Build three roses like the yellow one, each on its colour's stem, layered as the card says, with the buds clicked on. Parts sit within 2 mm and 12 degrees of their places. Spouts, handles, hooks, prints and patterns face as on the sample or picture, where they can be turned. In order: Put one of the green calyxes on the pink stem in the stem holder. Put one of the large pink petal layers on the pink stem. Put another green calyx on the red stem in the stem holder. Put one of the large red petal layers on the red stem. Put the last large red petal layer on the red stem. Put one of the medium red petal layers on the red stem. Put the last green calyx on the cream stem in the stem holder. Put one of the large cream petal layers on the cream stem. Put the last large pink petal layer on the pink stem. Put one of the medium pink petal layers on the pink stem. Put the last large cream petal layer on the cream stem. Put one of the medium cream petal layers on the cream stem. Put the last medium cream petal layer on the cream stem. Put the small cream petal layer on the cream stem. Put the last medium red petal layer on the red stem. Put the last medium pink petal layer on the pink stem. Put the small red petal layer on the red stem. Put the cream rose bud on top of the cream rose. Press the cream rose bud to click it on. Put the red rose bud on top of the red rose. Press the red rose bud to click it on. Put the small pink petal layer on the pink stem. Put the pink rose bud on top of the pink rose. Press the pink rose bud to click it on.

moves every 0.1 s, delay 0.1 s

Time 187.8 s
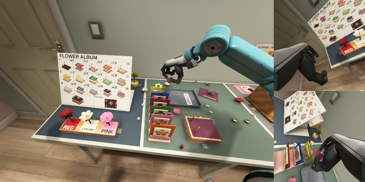C540 R537569349500600500440500580018t517523606i517568608m506544568e613547301 L388563283500600500519500402038t515489614i515417615m506457574e373531191 E476541

hold
hold
hold
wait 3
Re503494498
Re504487497
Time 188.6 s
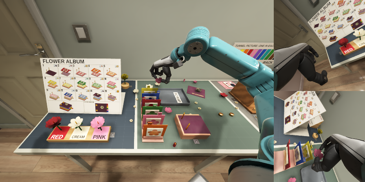C540 R529569351500600500435500576018t517523606i517568608m506544568e608547308 L385564276500600500526500403038t515489614i515417615m506457574e376531183 E472540

Re504487497
Re504488497
Re502489498
Re502489498
Re502491498
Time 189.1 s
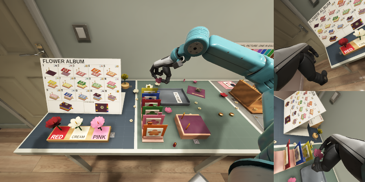C540 R529569351500600501435500576018t517523606i517568608m506544568e609541306 L385564276500600500526500403038t515489614i515417615m506457574e376531183 E472540

Re502490498
Re502490498
Re502490498
Re502491498
hold
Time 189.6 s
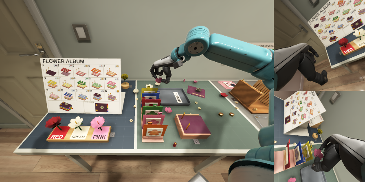C540 R529569351500600500435500576018t517523606i517568608m506544568e611536305 L385564276500600500526500403038t515489614i515417615m506457574e376531183 E472540

hold
hold
hold
hold
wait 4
R492498495500497500500
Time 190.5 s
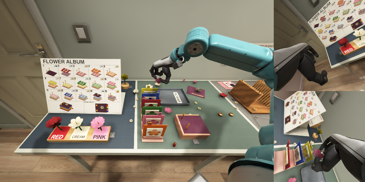C540 R529569351500600500435500576018t517523606i517568608m506544568e611535305 L385564276500600500526500403038t515489614i515417615m506457574e376531183 E472540

R482496488500495500500
R469494480501491501500
R459493475501488501500
R455494472501487501500
R454495471501487501500e473487519
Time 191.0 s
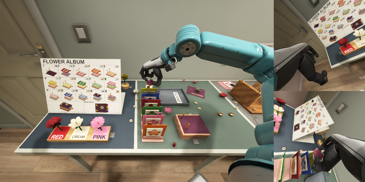C540 R512566341499600502423498564018t517523606i517568608m506544568e602532312 L385564276500600500526500403038t515489614i515417615m506457574e376531183 E472540

R454498471500487502500
R455501471500487502500
R455507471500487502500
R456512472501487502500
R456515472501487502500e462501515
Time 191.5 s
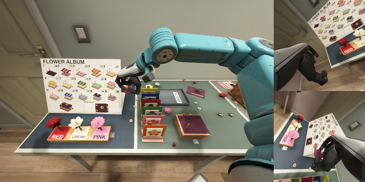C540 R490568327496600502411496546018t517523606i517568608m506544568e588529320 L385564276500600500526500403038t515489614i515417615m506457574e376531183 E472540

R457517473500487501500e460500513
R458519473500487501500
R459519474500488502500
R464518477500490502500
R472517482500492501500
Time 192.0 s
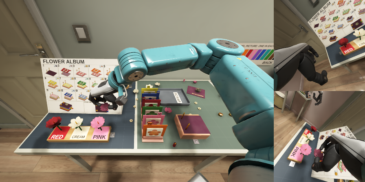C540 R467577312494600501403494524018t517523606i517568608m506544568e566530327 L385564276500600500526500403038t515489614i515417615m506457574e376531183 E472540

R481515488500494501500
R487511492500496501500
R494506496500498501500
R498502499
hold
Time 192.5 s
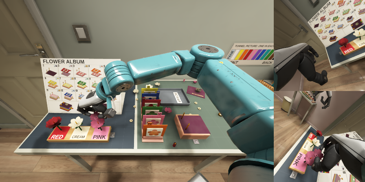C540 R459583307493600501402493516018t517523606i517568608m506544568e556534328 L385564276500600500526500403038t515489614i515417615m506457574e376531183 E472540

hold
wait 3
R501506500499500501500
R502511499497500503500e506507500
R502512500496500503500
R501510501496500503500
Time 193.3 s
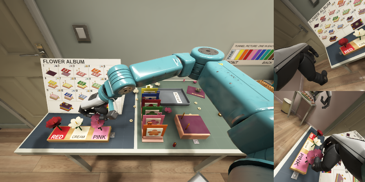C540 R460586307490599498402490516018t517523606i517568608m506544568e557536328 L385564276500600500526500403038t515489614i515417615m506457574e376532183 E472540

R499509501
R498506502
R499504501
R500504500
R500505499
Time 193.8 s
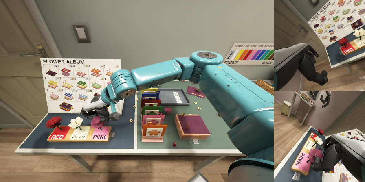C540 R459589308488599496402489517018t517523606i517568608m506544568e558539328 L385564276500600500526500403038t515489614i515417615m506457574e376531183 E472540

R500506500
R500506500
R500505500
R500503500
hold
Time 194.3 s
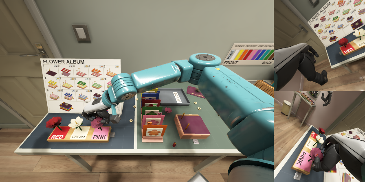C540 R459592308488599496402489517018t517523606i517568608m506544568e558541328 L385564276500600500526500403038t515489614i515417615m506457574e376531183 E472540

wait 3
Ri500499499
Ri500499500
Rt500499500i500501500
Rt500498500i500502500
Rt500497500i500503500
Rt499494501i499507500m500500502
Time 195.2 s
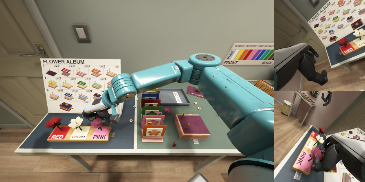C540 R459592308488599496402489517019t516522606i517569608m506544568e558541328 L385564276500600500526500403038t515489614i515417615m506457574e376531183 E472540

Rt498491504i498510502m500500504
Rt499494502m500500504
Rm500500504
hold
hold
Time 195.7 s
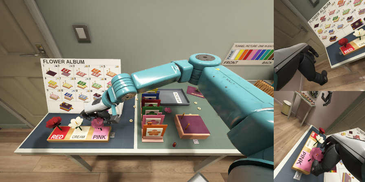C540 R459592308488599496402489517032t515514609i515579610m506544573e558541328 L385564276500600500526500403038t515489614i515417615m506457574e376531183 E472540

R500499500
R500498500
R500496500
R500494500
R500492500
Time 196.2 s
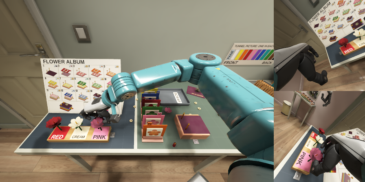C540 R459591308488599496402489517032t515514608i515580610m506544574e558541328 L385564276500600500526500403038t515489614i515417615m506457574e376531183 E472540

R500490500
R500488500
R503485502500501500500
R508484507500503500500
R517482515500506499500
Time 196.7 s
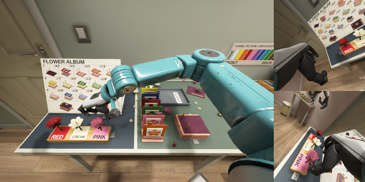C540 R460585308488599496402489518032t515514608i515580610m506544574e559538328 L385564276500600500526500403038t515489614i515417615m506457574e376531183 E472540

R528479524500511499500e530486496
R535479531500514499500e536485493
R536480534500514498500
R536481535500514498500
R535483536501515498500
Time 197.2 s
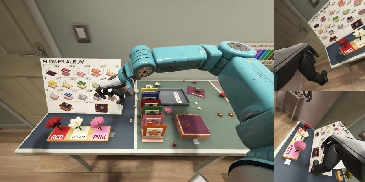C540 R476574323489599498408491538032t515514608i515580610m506544574e574532326 L385564276500600500526500403038t515489614i515417615m506457574e376531183 E472540

R534484538501516498500
R534484539500516497500
R533488540500515497500e519496491
R532492541500515498500e518496491
R532498542500516498500
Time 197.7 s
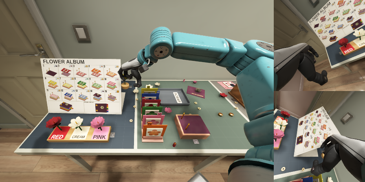C540 R496566346493600501424494564032t515514608i515580610m506544574e590530319 L385564276500600500526500403038t515489614i515417615m506457574e376531183 E472540

R531503543500516498500
R530507544500516498500
R529508545499516498500
R527513543499515498500
R524522541500514498500
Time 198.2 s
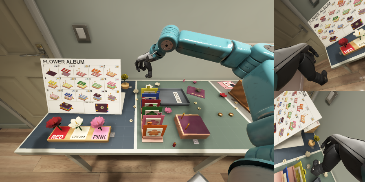C540 R511569367496600501443497582032t515514608i515580610m506544574e593532318 L385564276500600500526500403038t515489614i515417615m506457574e376531183 E472540

R520531536500512498500
R517539531500510499500e495509504
R514543528500509499500
R514544528500509499500
R512542525500508499500
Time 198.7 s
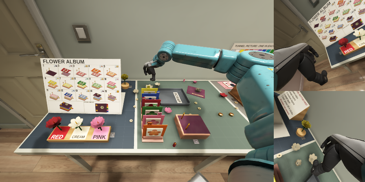C540 R521587384499600500461500592032t515514608i515580610m506544574e591536320 L385564276500600500526500403038t515489614i515417615m506457574e376531183 E472540

R510536520501507499500
R506527515501505500500
R505520510500503500500
R503512506500502500500
R501505502
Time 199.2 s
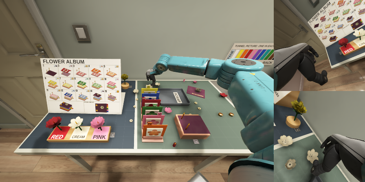C540 R525603393500600500470500595032t515514608i515580610m506544574e587543322 L385564276500600500526500403038t515489614i515417615m506457574e376531183 E472540

hold
hold
hold
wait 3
R499507501500501500500
R498515502500502500500
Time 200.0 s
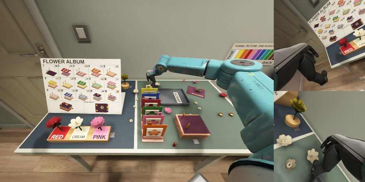C540 R525604393500600500471500596032t515514608i515580610m506544574e586544322 L385564276500600500526500403038t515489614i515417615m506457574e376531183 E472540

R499518501e495504502
R500516500
R500511500
R499509500
hold
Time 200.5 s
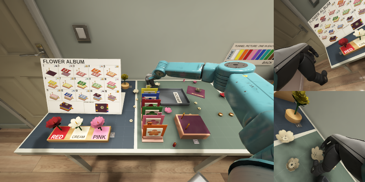C540 R524612394500600500472500596032t515514608i515580610m506544574e584546323 L385564276500600500526500403038t515489614i515417615m506457574e376531183 E472540

R500502500
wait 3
R501501500t501505498i501495498
R502501499500501500500
R501501499
Rt500504499i500497499
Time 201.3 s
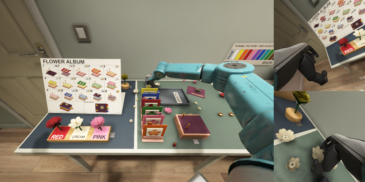C540 R525613394500600500473500596028t516517607i516576608m506544574e584546323 L385564276500600500526500403038t515489614i515417615m506457574e376531183 E472540

Rt500502499m500500499
Ri500498499m500500497
Rt500501500
Ri500498500m500500497
Rm500500497
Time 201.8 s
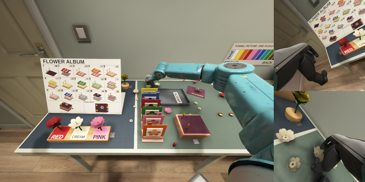C540 R525613394500600500473500596023t516520606i517573607m506544572e584547323 L385564276500600500526500403038t515489614i515417615m506457574e376531183 E472540

Rt500501500
Rt500502500i500498500
Rt501502500
Rt501501500i500499500
Rm500500501
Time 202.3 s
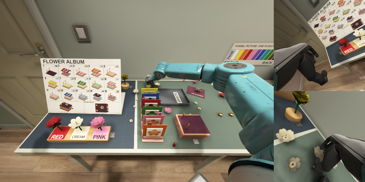C540 R525613394500600500473500596021t516522606i517571607m506544569e584546323 L385564276500600500526500403038t515489614i515417615m506457574e376531183 E472540

R500497500m500500502
R500494500
R500489500i500501500m500500502
R500486500
R498483496500499500500
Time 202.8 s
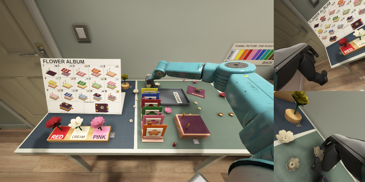C540 R525609393500600500473500596020t517522606i517571607m506544571e585545322 L385564276500600500526500403038t515489614i515417615m506457574e376531183 E472540

R496478491500498500500t500499500m500500501
R492469484500497500500
R490459479500495500500m500500501e509482496
R488455475500494500500
R487455475500495500500
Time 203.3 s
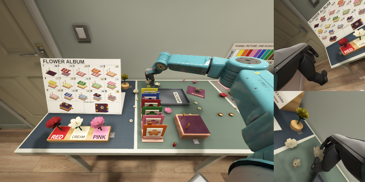C540 R522596387500600500468500595022t517521606i517572607m506544572e589540321 L385564276500600500526500403038t515489614i515417615m506457574e376531183 E472540

R486456475499495500500
R486456474499494500500
R483460471499493500500
R480465467500492500500e495483500
R476473463500491499500
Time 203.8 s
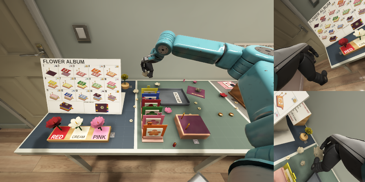C540 R514573373500600500458500591022t517521606i517572607m506544573e591532320 L385564276500600500526500403038t515489614i515417615m506457574e376531183 E472540

R472480460499491500500
R469486460499490500500
R467488460500489500500
R466493461500489500500e480490506
R464498461499489500500e478489506
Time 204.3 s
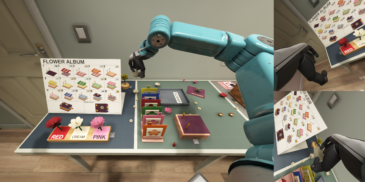C540 R499562353500600501443500582022t517521606i517572607m506544573e585526321 L385564276500600500526500403038t515489614i515417615m506457574e376531183 E472540

R463505463499490500500
R462509464500490500500
R461511466500489501500
R460512468500489501500
R459513470499490500500e461501505
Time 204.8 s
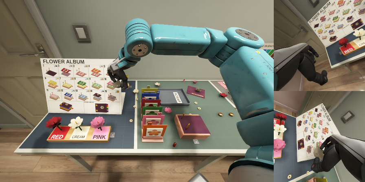C540 R477565331500600501427500568022t517521606i517572607m506544573e566524326 L385564276500600500526500403038t515489614i515417615m506457574e376531183 E472540

R458514471499490500500e458499502
R457515472500489500500
R456515473500489501500
R456516475500490501500
R456516477500491501500
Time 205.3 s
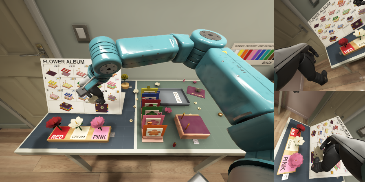C540 R454573316500600500415500553022t517521606i517572607m506544573e543526326 L385564276500600500526500403038t515489614i515417615m506457574e376531183 E472540

R462515482500492500500e463506492
R469514486500493500500
R478511490500495501500
R486510493500497501500
R493505497
